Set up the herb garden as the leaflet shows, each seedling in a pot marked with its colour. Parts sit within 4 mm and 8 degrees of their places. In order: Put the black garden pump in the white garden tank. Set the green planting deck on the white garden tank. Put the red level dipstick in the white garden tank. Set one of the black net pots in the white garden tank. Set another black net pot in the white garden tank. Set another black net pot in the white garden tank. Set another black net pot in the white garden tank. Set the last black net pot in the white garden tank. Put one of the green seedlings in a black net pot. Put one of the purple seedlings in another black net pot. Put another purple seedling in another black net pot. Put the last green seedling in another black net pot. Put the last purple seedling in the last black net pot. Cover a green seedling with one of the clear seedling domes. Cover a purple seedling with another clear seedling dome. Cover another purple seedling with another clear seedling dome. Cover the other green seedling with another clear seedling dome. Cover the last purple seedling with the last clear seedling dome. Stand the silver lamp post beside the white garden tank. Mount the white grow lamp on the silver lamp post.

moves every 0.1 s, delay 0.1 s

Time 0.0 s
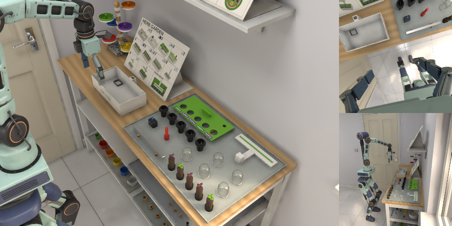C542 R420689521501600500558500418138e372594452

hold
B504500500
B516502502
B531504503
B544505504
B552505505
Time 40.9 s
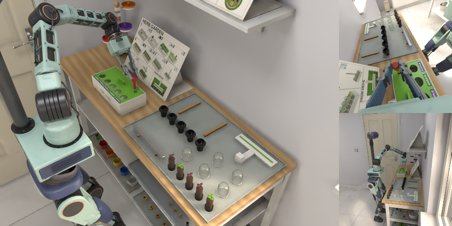C542 R453721567543570442420500441023e377637541

hold
R501505499500499500500
R502509498501499500500
R501510499
R500508500
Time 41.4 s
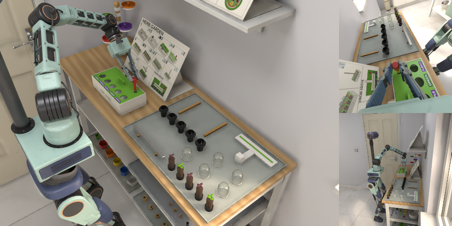C542 R454724566543570443420501440023e377638542

R500507500
R501508500
R501508500
R500507500
hold
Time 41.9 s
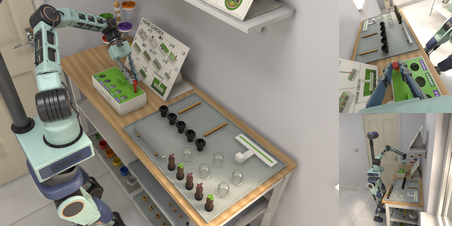C542 R454728566543570443420501440023e377640543

hold
hold
R500507500
R500514500
R500517500
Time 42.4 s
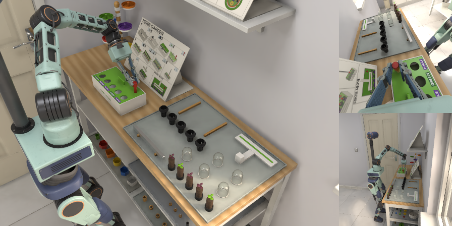C542 R454731566543570443420501440023e377642544

R500516500
R500514500
R500512500
R500509500
R500506500500500500517
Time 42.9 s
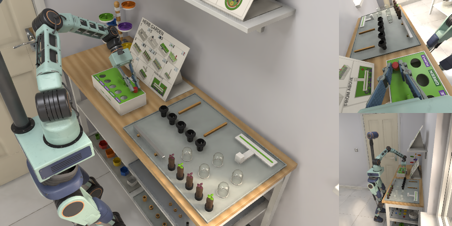C542 R454739566543570443420501440023e377646546

hold
hold
hold
hold
hold
R500490500
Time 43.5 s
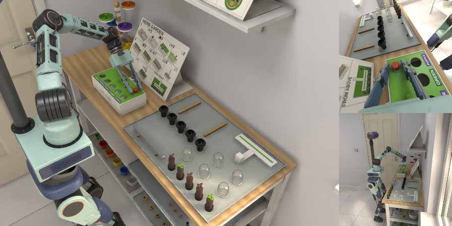C542 R454739566543570443420501440040e378646546

R502479499501500500503
R508476494505500503500
R516480488509500507507
R524488482512500509500
R528496479513500510511
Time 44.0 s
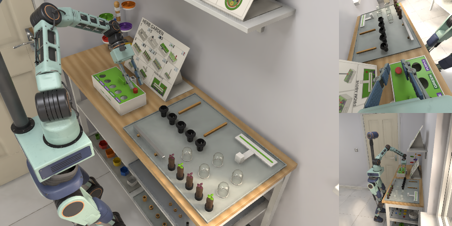C542 R460729562537580453420501440040e383631538

R529501479514500510500
R529502479514500510504
R528504479514500510500
R528505479514500510500
R529506479514500511500
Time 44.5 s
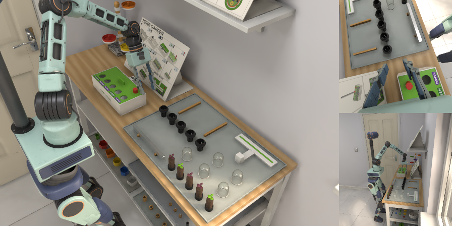C542 R476731550519595476420501440052e402616526

R528507479513500511500
R526508480513500510500
R523508483512500508500
R518507487509500506500
R512506492506500505500
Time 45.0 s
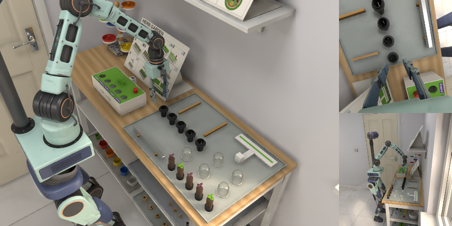C542 R489735540502600497420500440052e423613515

R505504496503500502500
R502501499501500500500
hold
hold
R500510500
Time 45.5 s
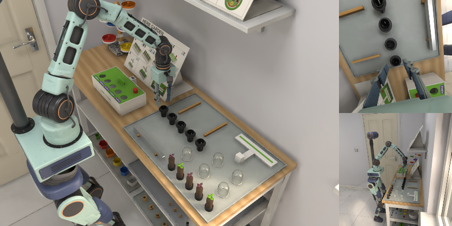C542 R491736539500600500420500440052e426613514

R500519501
R500521501
R501518500
R500513499
R500507500
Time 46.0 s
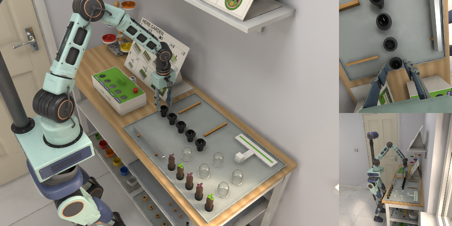C542 R491745540500600500420500440052e429617518

R500503500
hold
hold
R500500500500500500481
hold
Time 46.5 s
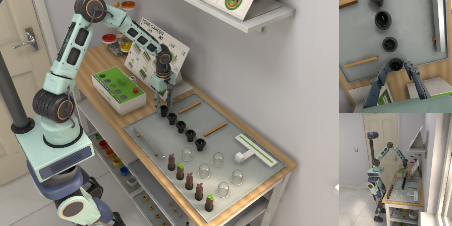C542 R491746540500600500420500440052e430618518

hold
hold
R500500500
hold
R500500500500500500497
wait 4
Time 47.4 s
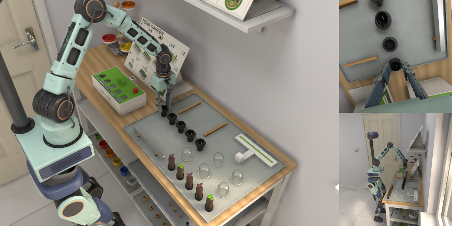C542 R491746540500600500420500440035e430618518

R498488501e493495499
R495476503e487490495
R485469511e480485492
R475467518500500501500e474484491
R467470524e471485492
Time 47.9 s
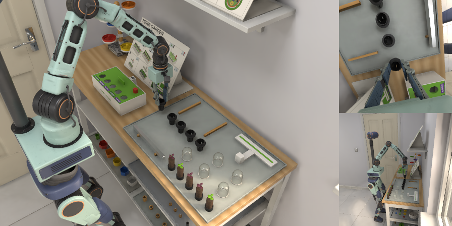C542 R485734544500600500420500440035e421611515

R464474527e471487493
R462479528
R460482529
R459484530
R459486530
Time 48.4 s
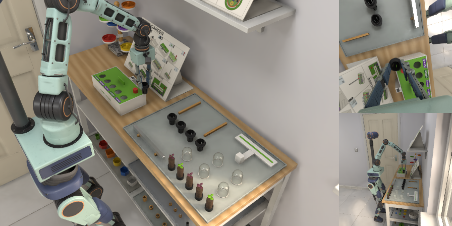C542 R463722559500600500420500440035e407606511

R458488531
R458490531
R458491531
R458493531
R457496531
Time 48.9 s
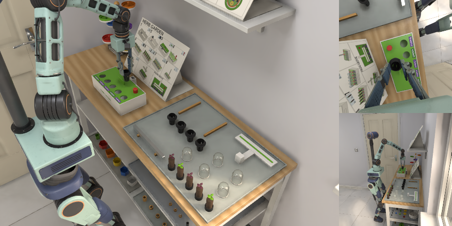C542 R438716578500600500420500440035e397606512

R457498531
R457501531
R458505531
R460510530
R465514526
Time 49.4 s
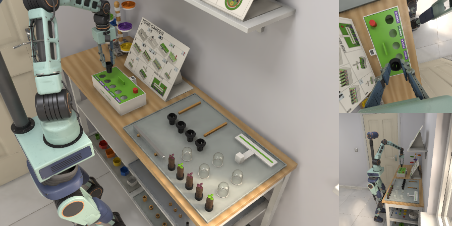C542 R414719594500600500420500440035e388611519

R474515519e486512514
R484513512501500500500
R493507505
hold
R500500500
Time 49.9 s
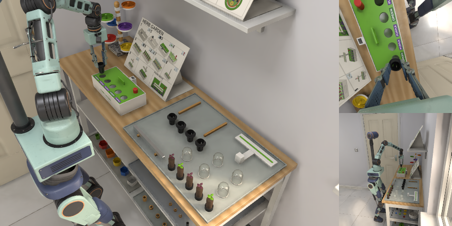C542 R408723598500600500420500440035e384615524

hold
R500501500
R500506500
R500512500
R501515500
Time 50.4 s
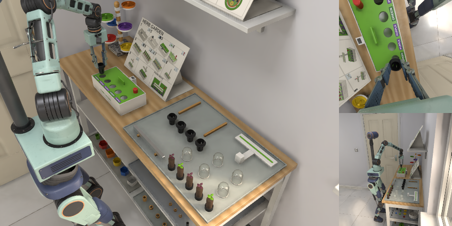C542 R408726599500600500420500440035e384616525

R501515500
R501518500
R500521500
R500520500
R500516500
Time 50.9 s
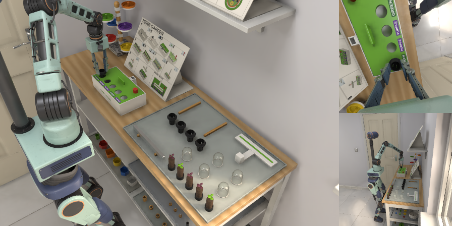C542 R408736599499600500420500440035e384619529

R500510499
R500506500500500500511
hold
R500501500
hold
